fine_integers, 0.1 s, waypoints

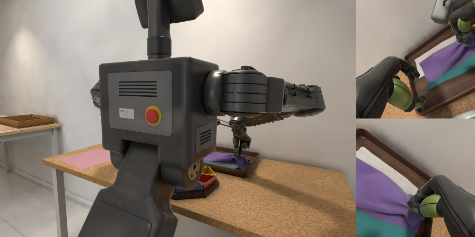R 580 -65 61, 8 7 -99, 100 1 8, 0, tips 14 41 126, 23 47 125, 6 50 127, -10 43 56, -22 42 51. L 467 121 129, 13 -6 -99, -99 1 -13, 43, tips 15 -18 124, 23 -75 125, 6 -76 125, -10 -40 66, -21 -39 59. Base. Camera -444 -347 386, 84 52 -14, 52 -85 1
57969,-6465,6148,21984,22291,1571,0,1391,4064,12569,2340,4694,12462,650,5036,12722,-975,4252,5592,-2193,4174,5086,46669,12146,12938,-21614,21988,-2085,4273,1469,-1785,12441,2345,-7530,12546,627,-7587,12517,-960,-4041,6597,-2125,-3889,5932,0,0,0

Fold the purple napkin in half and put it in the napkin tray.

57865,-6318,7686,21986,22274,1598,68,1972,8216,10415,1733,2926,11575,359,2894,11360,-1064,4220,5602,-2159,4174,5087,46658,12100,12948,-21561,21958,-2191,4302,1485,-1781,12439,2338,-7531,12469,622,-7552,12511,-962,-4046,6584,-2076,-3904,5917,-12,-15,-10
